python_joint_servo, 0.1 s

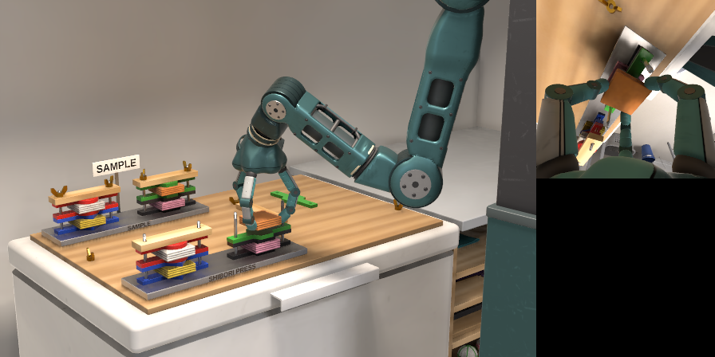R joints -37 4 123 -26 -95 -147, 381 169 93, 0 0 -100, -100 9 0, 60, tips 0 -35 149, 34 20 150, -34 20 150. Torso joints 748. Base. Camera -779 1239 618, 70 -66 -27, -69 -73 -1
arm.servo_j([-0.647, 0.076, 2.143, -0.446, -1.658, -2.572])
arm.gripper.move(0.060)
arm.move_thumb(0.000, -0.035, 0.149)
arm.move_index(0.034, 0.020, 0.150)
arm.move_middle(-0.034, 0.020, 0.150)
torso.move(0.748)
base.move(0.000, 0.000, 0.000)

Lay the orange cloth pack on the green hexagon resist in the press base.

arm.servo_j([-0.651, 0.065, 2.145, -0.452, -1.639, -2.563])
arm.gripper.move(0.045)
arm.move_thumb(0.000, -0.026, 0.147)
arm.move_index(0.011, 0.011, 0.142)
arm.move_middle(-0.011, 0.011, 0.142)
